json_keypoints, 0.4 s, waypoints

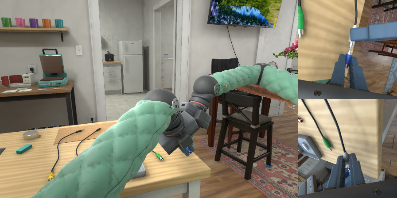R 554 -130 894, 18 60 -78, -59 -57 -57, 10. L 525 -86 893, -18 -59 -79, -57 -59 57, 10. Camera 386 431 1186, 45 -86 -25, -89 -46 -1
{"right": {"points": [531.8, -201.7, 987.3, 562.9, -121.4, 902.4, 545.0, -138.5, 885.0]}, "left": {"points": [546.7, -15.5, 987.7, 516.4, -95.2, 902.0, 533.4, -77.7, 884.9]}}

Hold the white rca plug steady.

{"right": {"points": [532.1, -201.5, 986.5, 560.3, -124.1, 898.7, 548.3, -135.6, 887.1]}, "left": {"points": [551.4, -19.4, 986.8, 523.5, -96.3, 898.5, 535.1, -84.7, 887.0]}}
